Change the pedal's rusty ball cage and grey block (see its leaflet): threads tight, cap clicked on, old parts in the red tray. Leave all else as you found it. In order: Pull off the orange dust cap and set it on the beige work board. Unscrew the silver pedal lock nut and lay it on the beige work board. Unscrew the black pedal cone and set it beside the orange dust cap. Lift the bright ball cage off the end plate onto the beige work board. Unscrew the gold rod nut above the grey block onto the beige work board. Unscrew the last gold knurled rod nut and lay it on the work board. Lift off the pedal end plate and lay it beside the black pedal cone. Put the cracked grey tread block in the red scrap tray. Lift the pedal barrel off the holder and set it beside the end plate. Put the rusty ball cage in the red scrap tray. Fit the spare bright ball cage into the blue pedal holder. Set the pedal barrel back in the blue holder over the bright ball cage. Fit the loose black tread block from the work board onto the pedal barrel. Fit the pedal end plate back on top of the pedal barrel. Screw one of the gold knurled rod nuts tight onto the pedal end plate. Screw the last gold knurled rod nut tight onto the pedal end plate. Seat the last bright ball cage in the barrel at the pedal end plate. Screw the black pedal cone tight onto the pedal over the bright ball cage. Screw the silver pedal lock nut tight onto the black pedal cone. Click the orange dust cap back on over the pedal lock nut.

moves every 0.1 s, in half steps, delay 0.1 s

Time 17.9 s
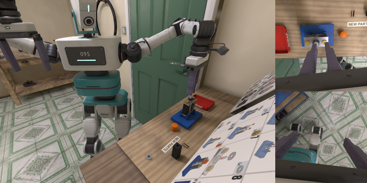C528 R387540375500600500400500504128e319495398 L561573381499600499428499430021e559505457

L505504504
hold
hold
L498512499
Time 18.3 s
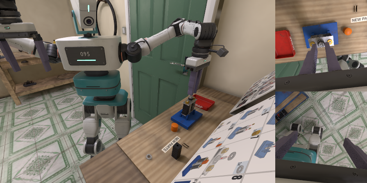C528 R387540375500600500400500504128e319495398 L562574382500600499425499434021e559505458

L497524500
L499526502
L500520500
hold
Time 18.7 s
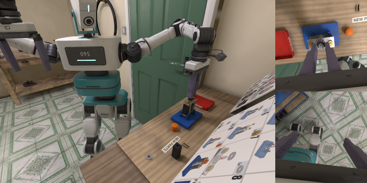C528 R387540375500600500400500504128e319495398 L562579382500600500425500434021e559506457

hold
L500500500500500500478
hold
hold
hold
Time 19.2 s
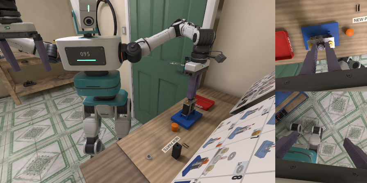C528 R387540375500600500400500504128e319495398 L562579382500600500425500434013e559506457

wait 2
L500500500500498500500
L500500500500488500500
L500500500500450500500
L500500500500410500500
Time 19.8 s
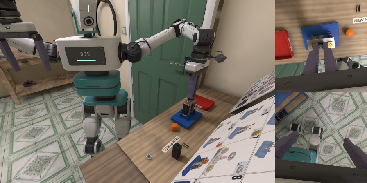C528 R387540375500600500400500504128e319495398 L562579382500600500431500428013e559505457

L500500500502392501500
L500500500502390501500e488470490
L500500500500390500500
L500500500500390500500
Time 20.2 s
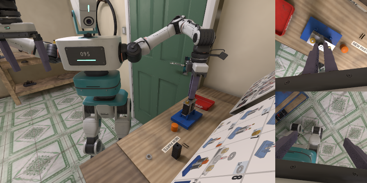C528 R387540375500600500400500504128e319495398 L562579382500600500503500400013e556499456

L500500500500390500500
L500500500500390500500e480462486
L500500500500390500500
L500502500500392500500
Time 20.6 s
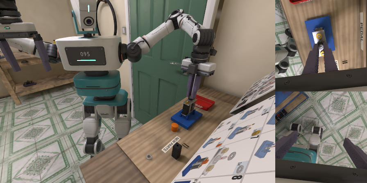C528 R387540375500600500400500504128e319495398 L562579382500600500576500435013e552491454

L500502500502392501500
L500502500502390501500e489482488
L500502500500390500500e498498499
L500502500500390500500e505506504
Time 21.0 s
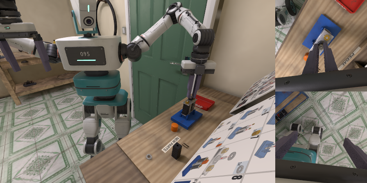C528 R387540375500600500400500504128e319495398 L562579382500600500599500511013e550487452

L500502500500390500500e501500498
L500502500500392500500e500500500
L500502500500392500500e502504501
L500502500500390500500e498500499
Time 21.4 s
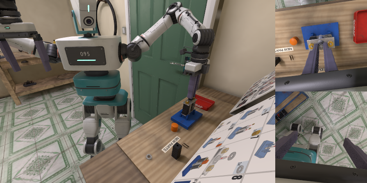C528 R387540375500600500400500504128e319495398 L562579382500600500559500580013e550487452

L500502500500390500500e500500500
L500502500500390500500e503504503
L500502500499390502500e502502501
L500502500500390500500e502502501
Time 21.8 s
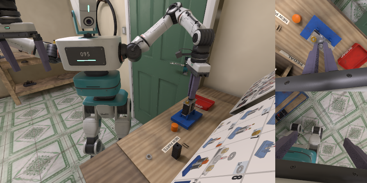C528 R387540375500600500400500504128e319495398 L562579382500600500481500598013e550487452

L500502500500390500500e502502501
L500502500500398500510e498498499
L500502500500440500509
L500500500500490500500
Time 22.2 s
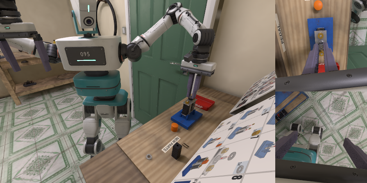C528 R387540375500600500400500504128e319495398 L562579382500600500419500558015e550487452

L500500500500544500500
L500500500500586500500
L500500500500604500500
L500500500500606500500
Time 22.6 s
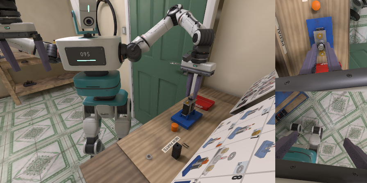C528 R387540375500600500400500504128e319495398 L562579382500600500448500585022e553492454

L500500500500606500500
L500500500500606500500
L500500500500606500500
L500500500500606500500
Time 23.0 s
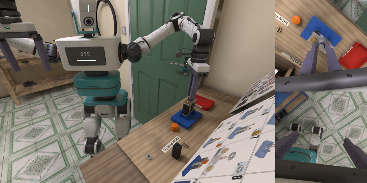C528 R387540375500600500400500504128e319495398 L562579382500600500525500597022e557500457

L500500500500606500500
L502500501501606498500
L500500500501606498500
L500500500500606500500
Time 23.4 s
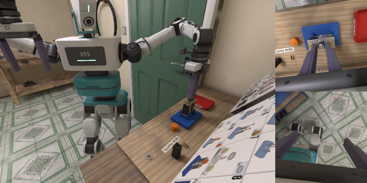C528 R387540375500600500400500504128e319495398 L562579382500600500587500549022e560506457

L500500500500606500500
L500500500500606500500
L500500500500606500500
L500500500500606500500
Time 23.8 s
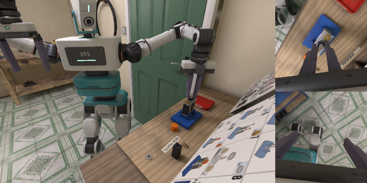C528 R387540375500600500400500504128e319495398 L562579382500600500596500472022e561510458

L500500500501606498500
L500502500500606500500
L500502500500606500500
L500500500498606499500
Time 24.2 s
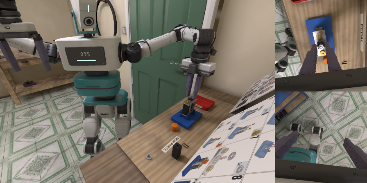C528 R387540375500600500400500504128e319495398 L562579382499600500546500411022e562514457

L500500500500606500500
L500500500500606500500
L500500500500606500500
L500500500500606500500
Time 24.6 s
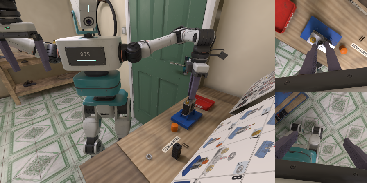C528 R387540375500600500400500504128e319495398 L562579382500600500469500405022e563516457

L500500500500606500500
L500500500500598500478
L500500500500560500500
L500500500500518500500
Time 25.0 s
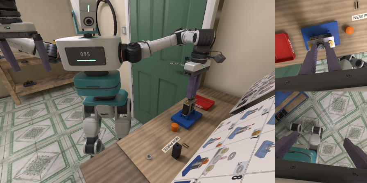C528 R387540375500600500400500504128e319495398 L562579382500600500413500451018e564518457

hold
hold
hold
hold
L500500500500454500500
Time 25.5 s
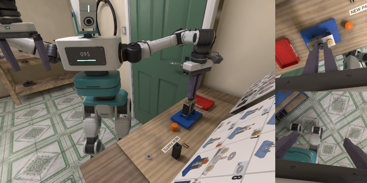C528 R387540375500600500400500504128e319495398 L562579382500600500412500453013e564518457

L500500500500410500500
L500500500500394500500e499494502
L500500500500394500500
L500500500500394500500
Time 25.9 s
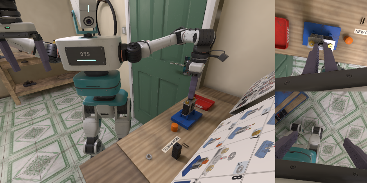C528 R387540375500600500400500504128e319495398 L562579382500600500466500406013e563516457

L500500500500394500500
L500500500500394500500
L500500500500394500500
L500500500500394500500
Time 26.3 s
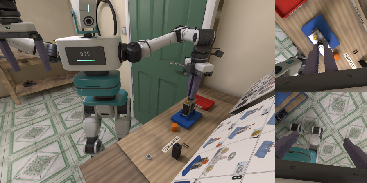C528 R387540375500600500400500504128e319495398 L562579382500600500544500410013e562513458

L500500500500394500500
L500500500500394500500
L500500500500394500500
L500500500500394500500
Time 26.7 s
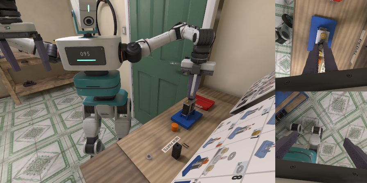C528 R387540375500600500400500504128e319495398 L562579382500600500595500469013e561509458

L500500500500394500500
L500500500502394501500
L500500500500394500500e494486498
L500500500500394500500
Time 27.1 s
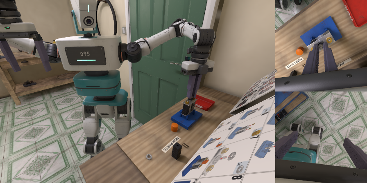C528 R387540375500600500400500504128e319495398 L562579382500600500589500546013e559505457

L500500500500392500500
L500500500500392500500
L500500500500394500500
L500500500500394500500
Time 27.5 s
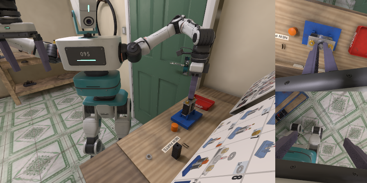C528 R387540375500600500400500504128e319495398 L562579382500600500528500596013e557499456

L500500500500394500500
L500500500500394500500
L500500500500394500500
L500500500500394500500
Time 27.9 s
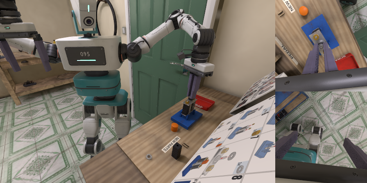C528 R387540375500600500400500504128e319495398 L562579382500600500450500587013e553493454

L500500500500402500510e476462485
L500500500500442500509
L500500500500490500500
L500500500500544500500
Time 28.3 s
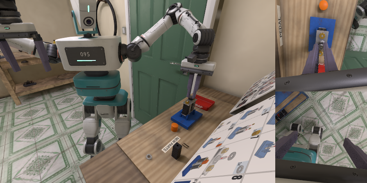C528 R387540375500600500400500504128e319495398 L562579382500600500418500557019e550488452

L500500500500586500500
L498500499500604500500
L500500500500606500500
L500500500500606500500
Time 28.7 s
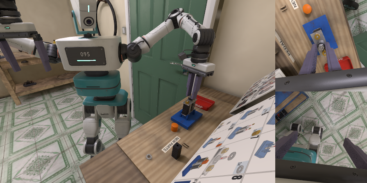C528 R387540375500600500400500504128e319495398 L562579382500600500476500597022e555495455

L500500500500606500500
L500500500500606500500
L502500501500606500500
L500500500500606500500
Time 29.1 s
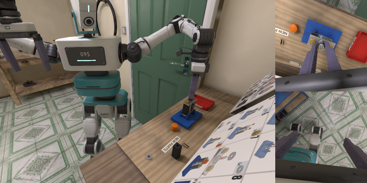C528 R387540375500600500400500504128e319495398 L562579382500600499553501585022e558502457

L500500500501606498500
L500500500501606498500
L500500500500606500500
L500500500500606500500
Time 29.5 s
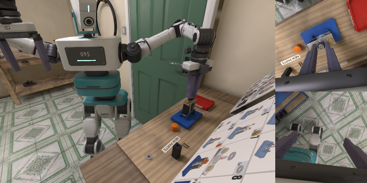C528 R387540375500600500400500504128e319495398 L562579382500600500598500521022e560508457

L500500500500606500500
L500502500500606500500
L500500500500606500500
L500500500500606500500
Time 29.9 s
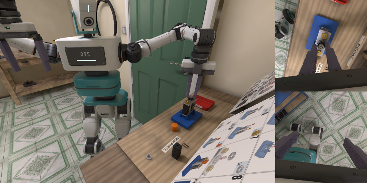C528 R387540375500600500400500504128e319495398 L562579382499600500583500445022e562512457

L500500500500606500500
L500500500500606500500
L500500500498606499500
L502500501498606499500
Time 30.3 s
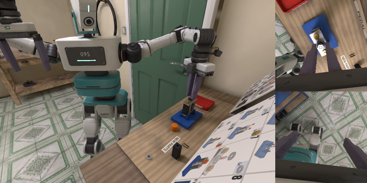C528 R387540375500600500400500504128e319495398 L562579382500600500518500402022e563515457

L500500500500608500500
L500500500500606500500
L500500500500606500500
L500500500500606500500
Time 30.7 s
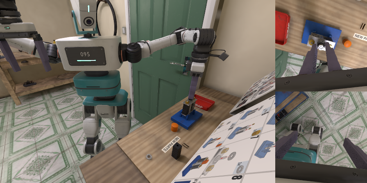C528 R387540375500600500400500504128e319495398 L562579382500600500442500419022e563517457

L500500500500598500478
L500500500500560500500
L500500500500518500500
hold
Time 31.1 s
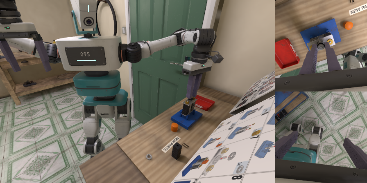C528 R387540375500600500400500504128e319495398 L562579382500600500412500453021e564519457

hold
hold
hold
hold
L500500500500454500500
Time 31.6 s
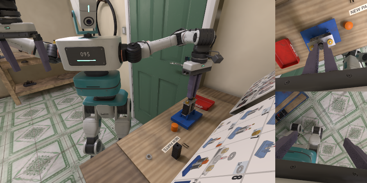C528 R387540375500600500400500504128e319495398 L562579382500600500412500453013e564519457

L500500500500410500500
L500500500500394500500e497492503
L500500500500394500500
L500500500500394500500
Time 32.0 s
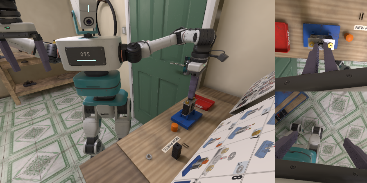C528 R387540375500600500400500504128e319495398 L562579382500600500457500410013e563516457

L500500500500394500500
L500500500500394500500
L500500500500394500500
L500500500500394500500e497490500
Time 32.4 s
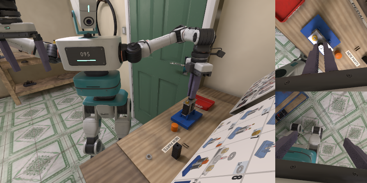C528 R387540375500600500400500504128e319495398 L562579382500600500535500406013e562513458

L500500500500394500500
L500500500500394500500
L500500500502394501500
L500500500502394501500
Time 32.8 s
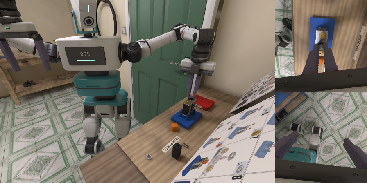C528 R387540375500600500400500504128e319495398 L562579382500600500591500460013e561510458

L500500500500394500500
L500500500500394500500
L500500500500394500500
L500502500500392500500
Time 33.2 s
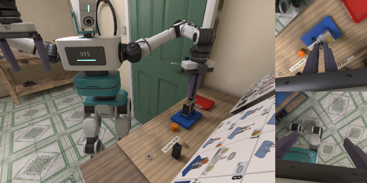C528 R387540375500600500400500504128e319495398 L562579382500600500593500537013e559505457

L500502500500392500500
L500502500500394500500
L500502500500394500500
L500502500500394500500
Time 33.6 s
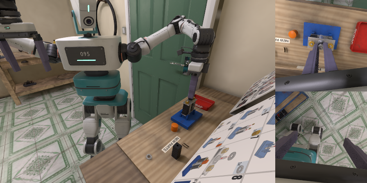C528 R387540375500600500400500504128e319495398 L562579382500600500537500593013e557499456

L500502500500394500500
L500502500500394500500
L500502500500394500500
L500502500500394500500
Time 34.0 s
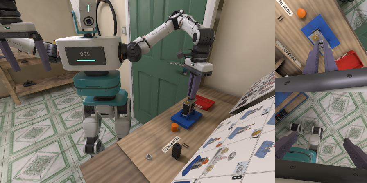C528 R387540375500600500400500504128e319495398 L562579382500600500459500591013e553492454

L500502500500402500510
L500500500500442500509
L500500500500490500500
L500500500500544500500
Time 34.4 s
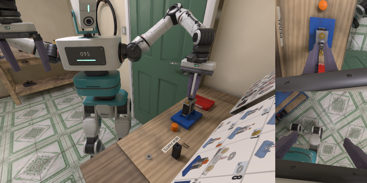C528 R387540375500600500400500504128e319495398 L562579382500600500417500556013e551488453

L500500500500586500500
L500500500500604500500
L500500500500606500500
L500500500500606500500
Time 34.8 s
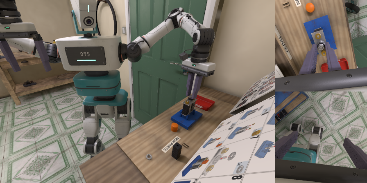C528 R387540375500600500400500504128e319495398 L562579382500600500466500594022e555496456

L500500500500606500500
L500500500500606500500
L500500500500606500500
L500500500501606498500
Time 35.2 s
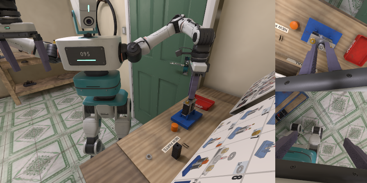C528 R387540375500600500400500504128e319495398 L562579382500600499544501590022e558503457

L500500500501606498500
L500500500500606500500
L502500501500606500500
L502500501500606500500
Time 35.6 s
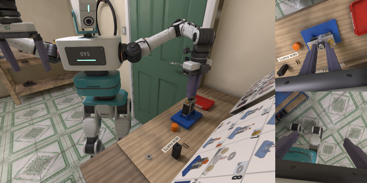C528 R387540375500600500400500504128e319495398 L562579382500600500595500531022e560508458

L500500500501606498500
L498500499500606500500
L500502500500606500500
L502500501500606500500
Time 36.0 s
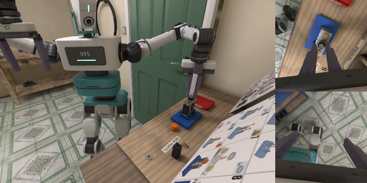C528 R387540375500600500400500504128e319495398 L562579382500600500588500453022e562512457

L500500500500606500500
L498500499500606500500
L500500500498606499500
L502500501498606499500
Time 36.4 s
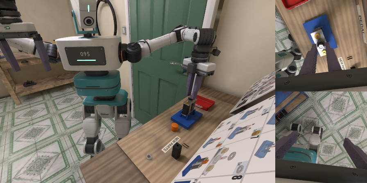C528 R387540375500600500400500504128e319495398 L562579382499600500528500404022e563515457

L500500500500606500500
L498500499500606500500
L500500500500606500500
L500500500500606500500
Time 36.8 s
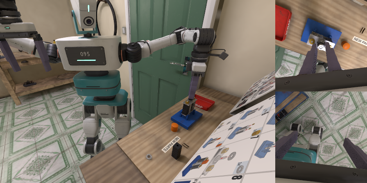C528 R387540375500600500400500504128e319495398 L562579382500600500450500413022e563517457

L500500500500600500478
L500500500500560500500
L500500500500510500500
L500500500500456500500e500502500
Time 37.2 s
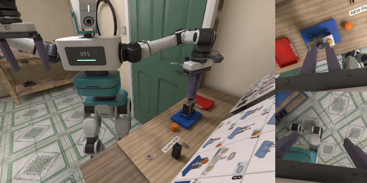C528 R387540375500600500400500504128e319495398 L562579382500600500412500453020e564518457

L500500500500416500500
L500500500500398500500
L500500500500394500500
L500500500500396500500
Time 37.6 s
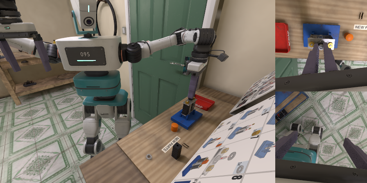C528 R387540375500600500400500504128e319495398 L562579382500600500456500410013e563517457

L500500500500396500500
L500500500500396500500
L500500500500396500500e498492499
L500500500500396500500
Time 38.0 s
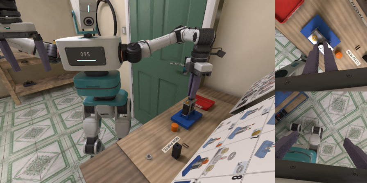C528 R387540375500600500400500504128e319495398 L562579382500600500532500405013e562514458

L500500500500396500500
L500500500500396500500
L500500500502396501500
L500500500502396501500
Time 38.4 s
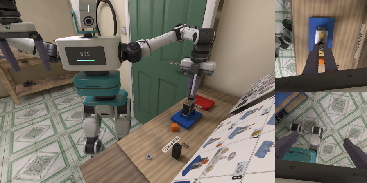C528 R387540375500600500400500504128e319495398 L562579382500600500590500456013e561510457

L500500500500396500500
L500502500500396500500
L500502500500396500500
L500502500500396500500
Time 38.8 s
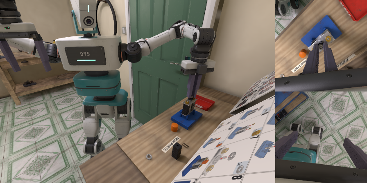C528 R387540375500600500400500504128e319495398 L562579382500600500595500532013e560506457

L500502500500396500500
L500502500500394500500
L500502500500396500500
L500502500500396500500
